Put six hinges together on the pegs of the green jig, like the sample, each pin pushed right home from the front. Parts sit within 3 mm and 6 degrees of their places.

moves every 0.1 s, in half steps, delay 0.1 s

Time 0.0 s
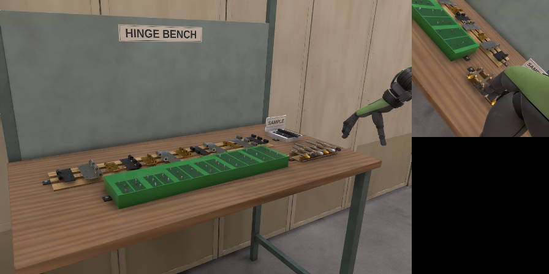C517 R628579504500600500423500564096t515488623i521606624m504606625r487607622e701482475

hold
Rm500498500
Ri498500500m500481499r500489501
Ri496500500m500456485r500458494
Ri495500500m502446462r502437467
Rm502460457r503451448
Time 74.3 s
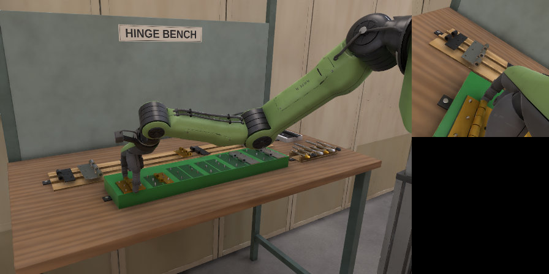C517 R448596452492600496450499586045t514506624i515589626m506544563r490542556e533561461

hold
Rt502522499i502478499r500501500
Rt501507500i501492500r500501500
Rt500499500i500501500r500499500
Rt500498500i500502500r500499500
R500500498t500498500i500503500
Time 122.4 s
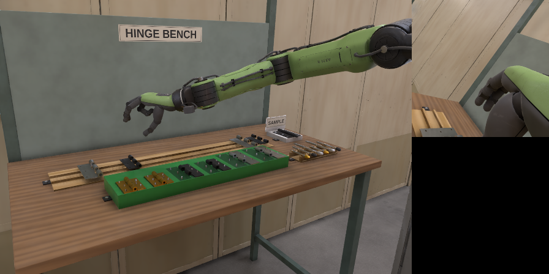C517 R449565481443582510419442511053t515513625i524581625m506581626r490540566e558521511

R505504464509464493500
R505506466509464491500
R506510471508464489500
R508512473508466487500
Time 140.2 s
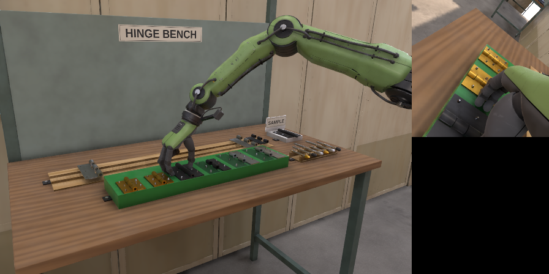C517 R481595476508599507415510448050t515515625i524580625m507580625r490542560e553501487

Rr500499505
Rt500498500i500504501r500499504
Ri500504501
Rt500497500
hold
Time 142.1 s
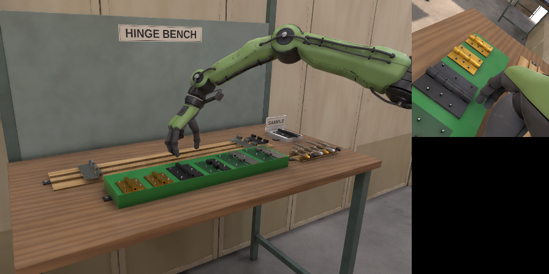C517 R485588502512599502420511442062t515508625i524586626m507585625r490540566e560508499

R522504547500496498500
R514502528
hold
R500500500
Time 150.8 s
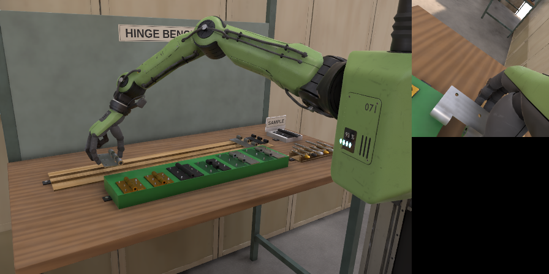C517 R434589482508600503414509450049t515515624i524579625m506579625r490543556e510502482

B427499505
B426500504
B426500503
Rt500515498 B426500503
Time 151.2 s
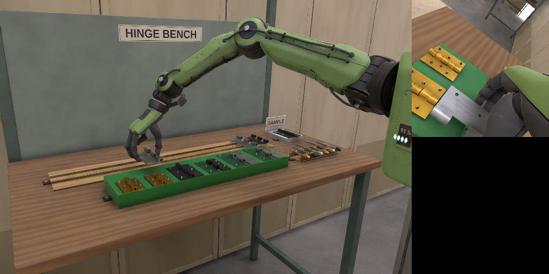C517 R462589489508600503415508449049t515515624i524579625m506579625r490543556e539502490

B428499505
B430499504
B434500503
B438500502
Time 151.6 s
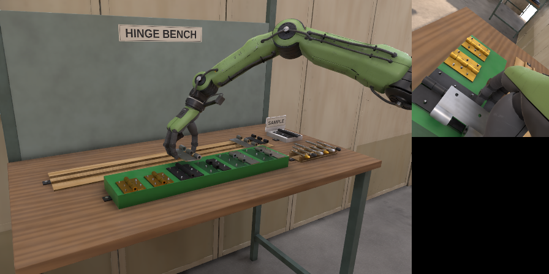C517 R489589495508600503415508447049t515515624i524579625m506579625r490543556e566502497

B443500503
B449500504
B456500503
B463500503
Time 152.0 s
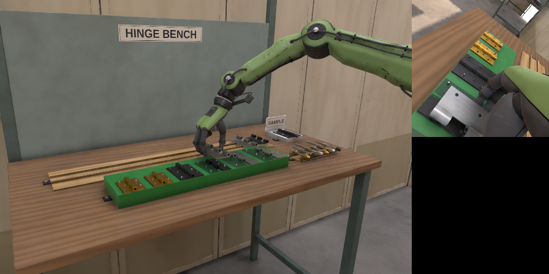C517 R509588501508600503416508447049t515515624i524579625m506579625r490543556e586502503

B470500502
B478500501
B487500501
hold
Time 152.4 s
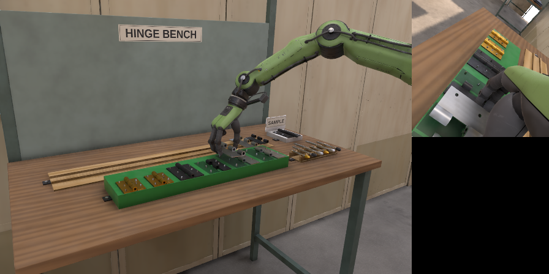C517 R518588503508600503416508446049t515515624i524579625m506579625r490543556e595502506

hold
hold
hold
hold
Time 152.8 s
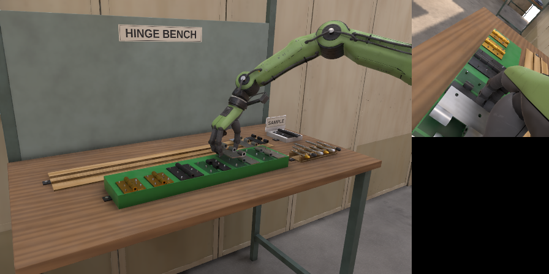C517 R518589503508600503416508446049t515515624i524579625m506579625r490543556e594502506

R511502506496500501500
R519508509492500501500
R523510509492502501500
R519508507494500501500
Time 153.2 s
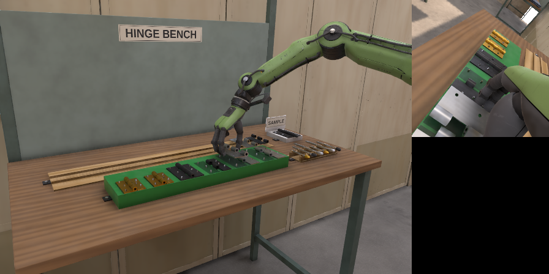C517 R521590504507600499416506446049t515515624i524579625m506579625r490543556e597504509

R512504504496500501500
hold
hold
hold
hold
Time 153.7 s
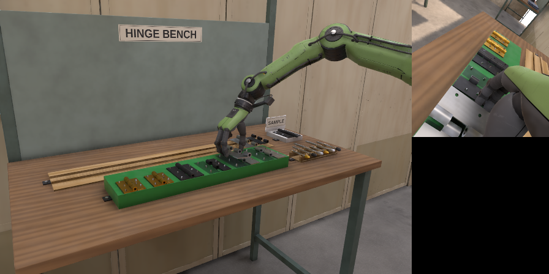C517 R522591505507600497416504446049t515515624i524579625m506579625r490543556e599504511

R500500498
R498502498502500500500
R498506498504500501500
R500510498504500501500
R500510498504500501500
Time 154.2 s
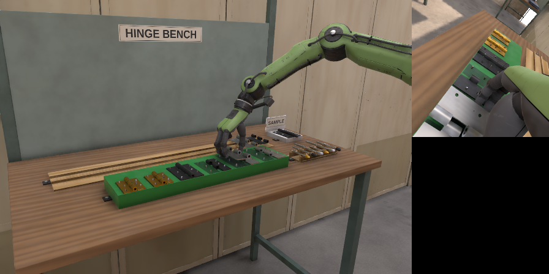C517 R522593504506600499416505446049t515515624i524579625m506579625r490543556e598504511

R500510498504500501500
R500510498504500501500
R500512498504500501500
R500508498504500501500t499514498i499493499m501493498
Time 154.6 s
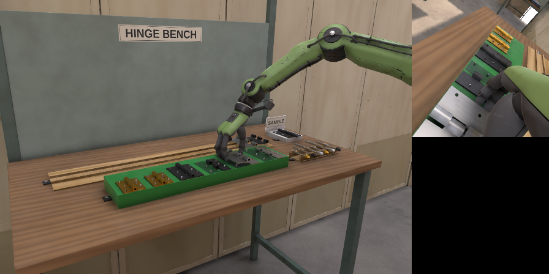C517 R522595504506600502416506447049t515515624i524579625m506579625r490543556e597505510

R500504498
hold
R500500500
hold
Rt500509499i500496499m500496499
Rt500502500i500499500m500499500
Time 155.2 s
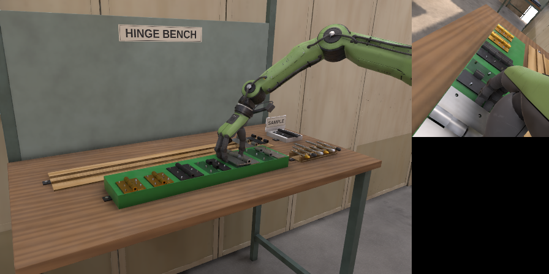C517 R522596504506600503416506447049t514514624i524579625m507579625r490543556e597505510

Rt500499500i500501500m500501500
Rt500498500i500503500m500503500
Rt500496500i500504500m500504500
Rt500495500i500505500m500505500r500499502
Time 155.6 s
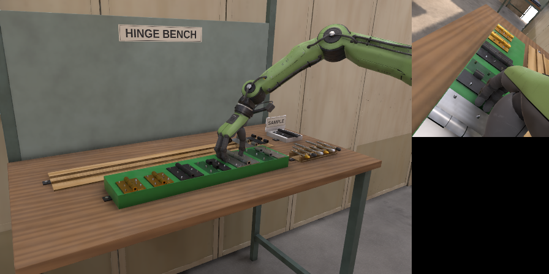C517 R522596504506600503416506447053t514513624i524581625m507580625r490543556e597505510

Rm500504500r500499505
Ri500503500m499504500r500497506
Rr500498506
Rt501500500m499502501r500499505
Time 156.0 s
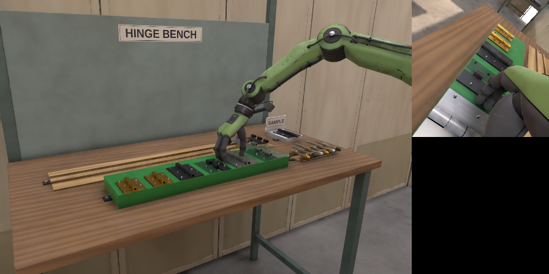C517 R522595504506600503416506447061t514509624i524585625m506585625r490540561e597505510

hold
R500502500r500500502
Ri500499500
R500498500
R498490500496500497500
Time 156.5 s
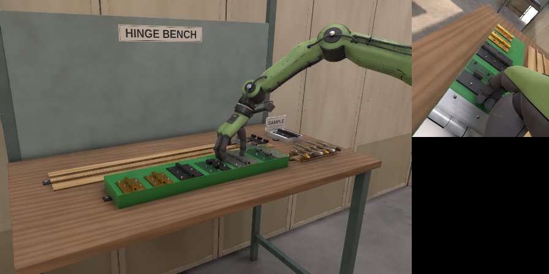C517 R522595504506600503416506447062t515509624i524585625m506585625r490540566e597505510

R500480502494500497500m501501500
R503476504493498495500m501499500
R509478507493496493500
R511484512497490494500
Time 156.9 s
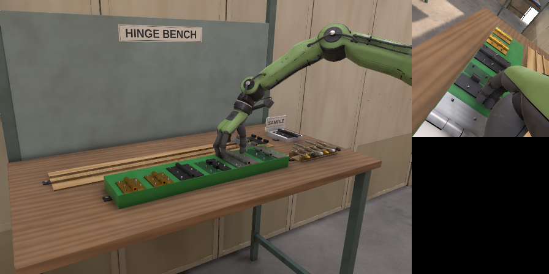C517 R523592505508600499416506446062t515509624i524585625m507586626r490540566e598504510

R512490516501484496500
R514496516502480498500
R514496516504480501500
R516496518504478501500
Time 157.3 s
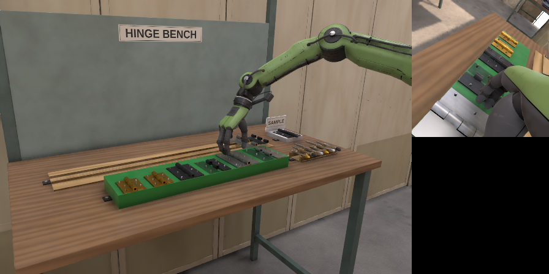C517 R525590508511599500423508436061t515509624i524585625m507585626r490540566e598505511

R518496519504476499500
R519496521502474498500
R521496521502476498500
R521496521500476500500
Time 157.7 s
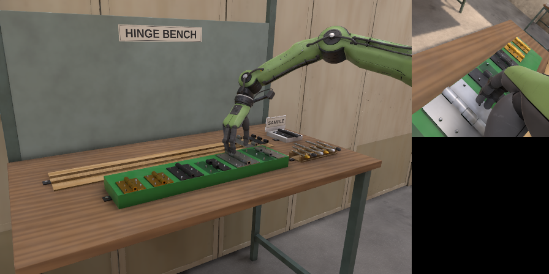C517 R529589512510599504436510424061t515509624i524585625m507585626r490540566e598507512

R522498517500478500500
R520498517500480500500
R516500514500484498500
hold
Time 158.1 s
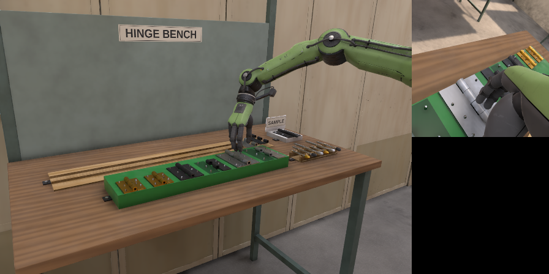C517 R533589516509599506448510415061t515509624i524585625m507585626r490540566e599508513

R502500500500496500500
hold
R500498500500500500500
B502500498
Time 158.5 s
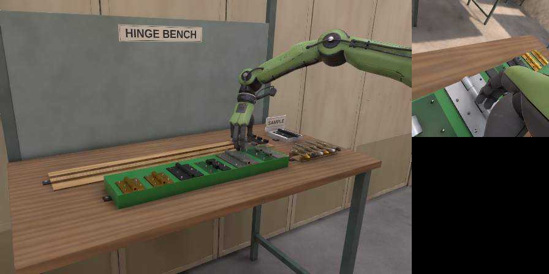C517 R534589517509599506450510414061t515509624i524585625m507585626r490540566e599509513

B509500490
B522500476
R498502500 B535499461
B547498449
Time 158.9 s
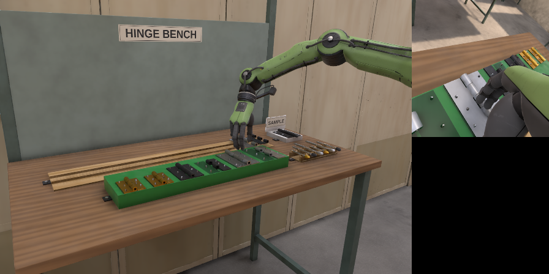C517 R533588521509599506447510416061t515509624i524585625m507585626r490540566e597509516

R498504502 B555497439
B562496432
R500500502 B566496428
R500500502 B567496429
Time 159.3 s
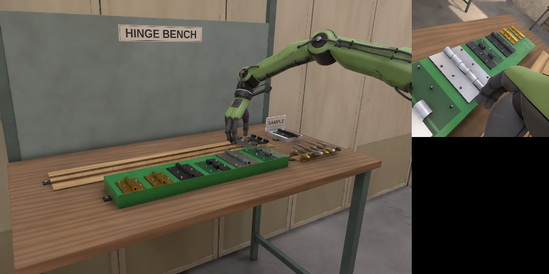C517 R531589543511599504432510427061t515509624i524585625m507585626r490540566e593509526

B564496431
B559496435
B551497444
B541498457
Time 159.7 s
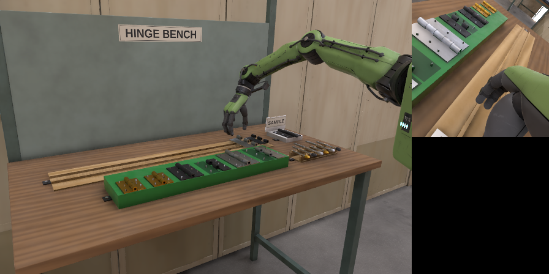C517 R533589565511599502419510442061t515509624i524585625m507585626r490540566e590509536

R500498498 B530499470
B517499483
R501498496
R503496496
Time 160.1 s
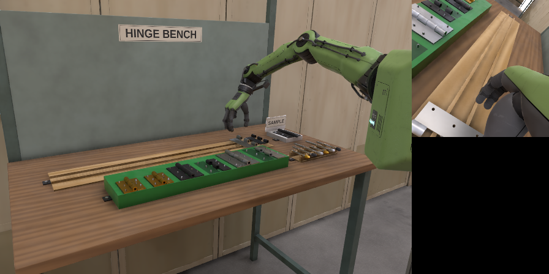C517 R534589574512599501415510448061t515509624i524585625m507585626r490540566e589509539

hold
hold
hold
hold
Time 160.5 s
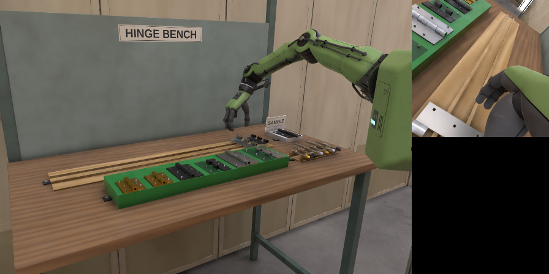C517 R534589574511599501415510448061t515509624i524585625m507585626r490540566e589509539

hold
R509514495498500498500
R515532492499500496500
R517540492499500496500
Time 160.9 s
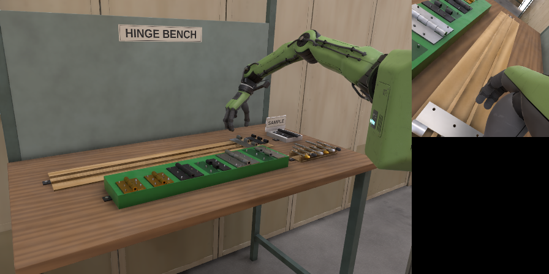C517 R535590573512599500415511448061t515509624i524585625m507585626r490540566e590510539

R515538492501500496500
R513534492
R509530491502500500500
R505528493504500503500
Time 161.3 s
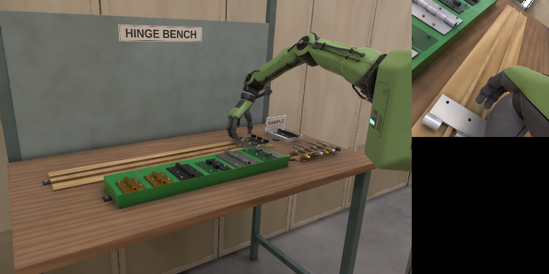C517 R539598572515599500415513448061t515509624i524585625m507585626r490540566e591512540

R503526496505500505500
R500522498505500505500
R500516500506500503500
hold
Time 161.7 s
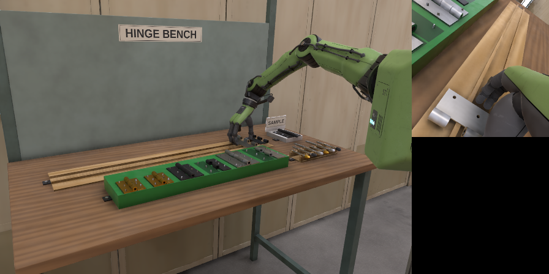C517 R539603571512599504415512449061t515509624i524585625m507585626r490540566e592512541

R500504500
hold
Rt500509500i500494500m499492500
Rt500511500m499490500
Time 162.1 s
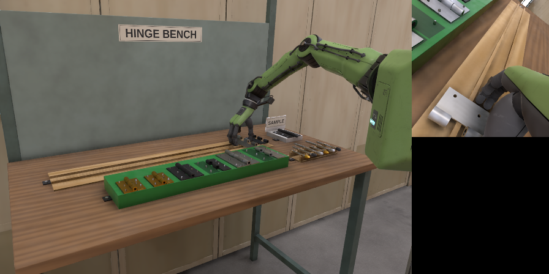C517 R539604571511599505415512449058t515510624i524584625m507584625r490540566e592512541

Rt500505500i500495500m500495500
Rt500498500i500499500m500501500
Rt500505499i500498500m500497499
Rt500511499i499495500m500495499r500500498
Rt501516498i499493500m500493499r500500497
Rm500493499r500500497
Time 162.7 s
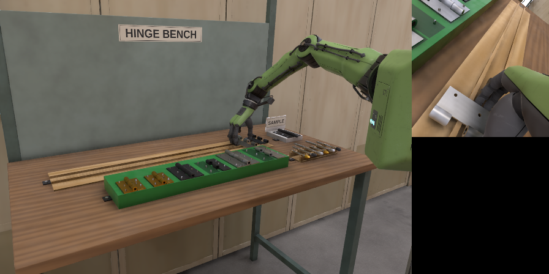C517 R539604571511599505415512449050t515514624i524580625m506579625r490540564e592513541

Rt501515498i500492499m500492499r500500497
Rr500500497
Rr500500497
hold
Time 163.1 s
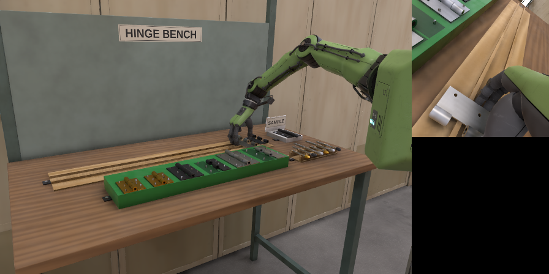C517 R539604571512599505415513449050t515514624i524579625m506579625r490540560e592512541

Ri499493499r500501497
R500496500
R502486502496500497500
R498476502494500497500r500501499
